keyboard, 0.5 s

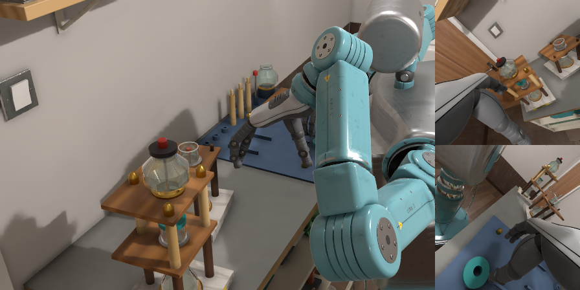R 262 785 1461, -1 100 0, -55 0 -83, 74, tips 15 2 125, 24 91 126, 6 91 125. L 69 477 776, 0 100 0, 99 0 -16, 96, tips 15 12 123, 21 -106 124, 4 -106 125. Base. Camera 878, -3 50 87, 100 6 0

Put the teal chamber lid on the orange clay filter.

R> d24 f34 w19 q2
